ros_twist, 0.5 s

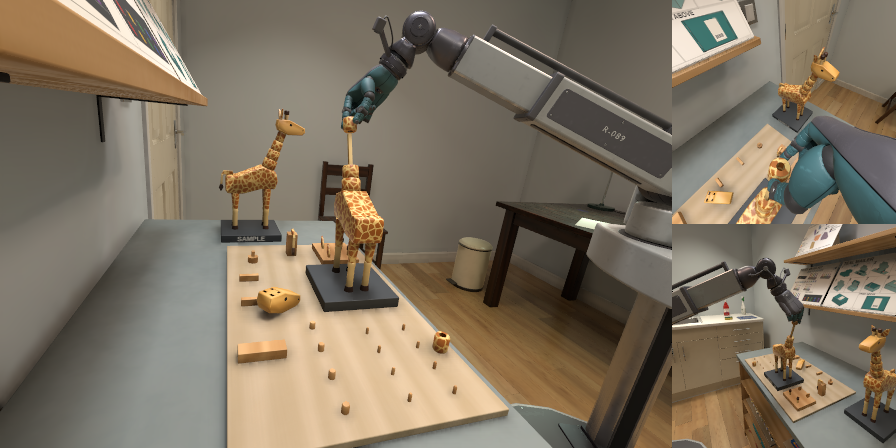R 754 -28 360, 20 57 -80, 63 -70 -34, 8, tips 15 27 122, 15 67 123, 7 33 76, -8 29 70, -17 31 61. Camera 732 745 354, 4 -96 -28, -99 -7 10

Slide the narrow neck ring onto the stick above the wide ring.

twist: {linear: {x: -0.001, y: 0.015, z: -0.018}, angular: {x: 0.00, y: 0.00, z: 0.00}}
gripper: {position: 0.000}
thumb: {thumb_x: 0.000, thumb_y: 0.000, thumb_z: 0.000}
index: {index_x: 0.000, index_y: 0.000, index_z: 0.000}
middle: {middle_x: 0.000, middle_y: 0.000, middle_z: 0.000}
ring: {ring_x: 0.000, ring_y: 0.000, ring_z: 0.000}
little: {little_x: 0.000, little_y: 0.000, little_z: 0.000}
